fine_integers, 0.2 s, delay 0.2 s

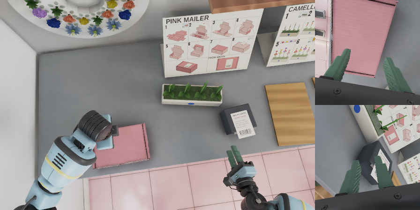R 468 -273 127, 90 0 -44, 41 -31 85, 26. L 583 192 194, -1 0 -100, 100 0 -1, 60. Base. Camera 451 35 1015, 27 -4 -96, -14 -99 0
46787,-27332,12737,18127,13096,11364,2622,58303,19192,19446,-22208,-22192,113,6035,0,0,0

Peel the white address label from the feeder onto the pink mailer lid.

48053,-34943,11274,15307,16196,10318,2622,58283,19162,19410,-22216,-22181,94,6035,19,-16,0
